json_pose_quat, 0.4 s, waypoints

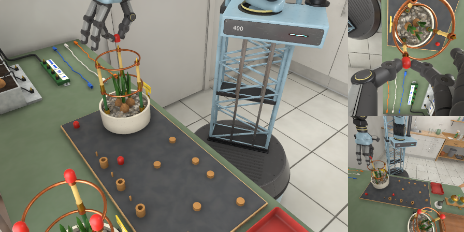R 419 -410 309, 4 -2 -100, 86 -50 4, 12, tips 0 -18 174, 30 94 176, 0 17 177, -30 97 176. Camera 1207 55 684, -74 -26 -62, -32 95 -1
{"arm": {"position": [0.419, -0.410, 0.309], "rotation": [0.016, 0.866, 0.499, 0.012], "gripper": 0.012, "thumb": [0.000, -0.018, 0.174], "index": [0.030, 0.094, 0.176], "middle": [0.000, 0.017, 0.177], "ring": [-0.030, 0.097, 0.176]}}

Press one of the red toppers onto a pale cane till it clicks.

{"arm": {"position": [0.420, -0.410, 0.297], "rotation": [0.034, 0.866, 0.499, 0.013], "gripper": 0.000, "thumb": [0.000, 0.020, 0.151], "middle": [0.000, -0.041, 0.131], "ring": [-0.030, 0.095, 0.177]}}
